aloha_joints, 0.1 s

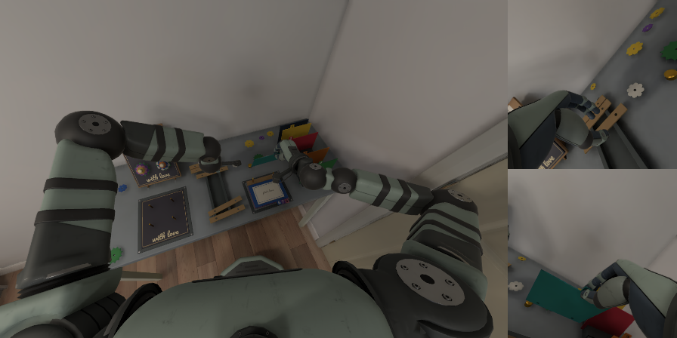R joints 53 60 106 132 6 59 -81, 502 -127 179, 44 29 -85, 89 -3 46, 0, tips 12 34 104, 14 43 105, 6 38 53, -8 36 46. L joints 105 12 49 99 57 28 11, 537 105 74, 1 0 -100, -97 -26 -1, 28, tips 12 -19 104, 20 -59 106, 6 -59 105, -9 -34 55. Torso joints 765. Base. Head -6 57. Camera 124 -8 685, 53 -5 -84, -10 -99 0
[1.832, 0.201, 0.857, 1.721, 0.999, 0.486, 0.191, 0.35, 0.012, -0.019, 0.104, 0.020, -0.059, 0.106, 0.006, -0.059, 0.105, -0.009, -0.034, 0.055, 0.923, 1.043, 1.858, 2.307, 0.102, 1.029, -1.415, 0.00, 0.012, 0.034, 0.104, 0.014, 0.043, 0.105, 0.006, 0.038, 0.053, -0.008, 0.036, 0.046, 0.765, 0.000, 0.000, 0.000, -0.101, 1.002]

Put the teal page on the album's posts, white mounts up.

[1.823, 0.248, 0.823, 1.720, 0.942, 0.504, 0.126, 0.35, 0.012, -0.018, 0.104, 0.020, -0.059, 0.106, 0.006, -0.059, 0.105, -0.009, -0.034, 0.054, 0.722, 1.021, 1.823, 2.330, -0.484, 0.960, -1.953, 0.00, 0.014, 0.045, 0.100, 0.016, 0.033, 0.101, 0.006, 0.038, 0.053, -0.008, 0.035, 0.047, 0.765, 0.000, 0.000, 0.000, -0.101, 1.001]
